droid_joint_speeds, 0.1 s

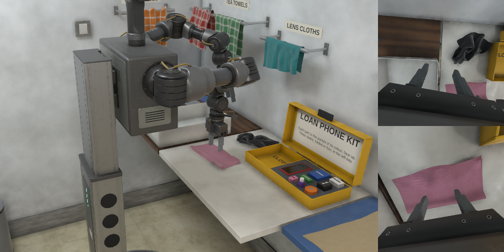R joints 89 -16 -120 82 -61 3 4, 430 80 833, 0 0 -100, 10 -99 0, 64. L joints 103 34 -111 96 -66 -3 -37, 606 258 982, 25 -4 -97, -16 -99 0, 60. Torso joints 768. Base. Camera -403 -1389 1648, 39 83 -39, 90 -43 1

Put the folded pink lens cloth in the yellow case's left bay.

[-0.06, -0.03, -0.04, -0.08, 0.03, -0.02, -0.04, 0.42, 0.00, 0.00, 0.00, 0.00, 0.00, 0.00, 0.00, 0.46, 0.000, 0.000, 0.000, 0.00]
